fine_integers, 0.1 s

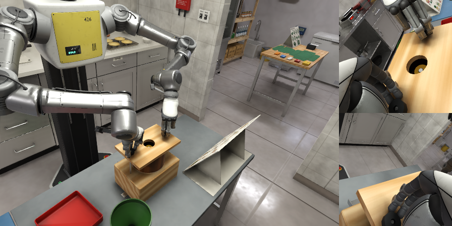R 603 -83 257, 0 -2 -100, -52 85 -2, 32, tips 15 27 134, 26 76 136, 6 75 135, -11 45 63. L 597 119 255, 0 2 -100, -71 70 2, 34, tips 15 -26 134, 26 -77 136, 6 -76 136, -11 -45 63. Base. Camera 1099 -467 865, -53 64 -56, 72 69 10
60346,-8310,25654,8537,-30167,323,3210,1474,2694,13351,2577,7576,13574,616,7472,13504,-1077,4493,6272,59696,11886,25466,-12070,28918,315,3381,1460,-2635,13389,2566,-7677,13591,639,-7595,13563,-1059,-4522,6327,0,0,0

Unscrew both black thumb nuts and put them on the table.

60243,-8376,25620,2107,-31365,56,3304,1475,2604,13451,2591,7552,13573,660,7550,13509,-1078,4417,6871,59900,11956,25665,-5832,30932,88,3346,1407,-2620,13387,2561,-7579,13491,640,-7613,13560,-1064,-4388,6802,-4,4,2
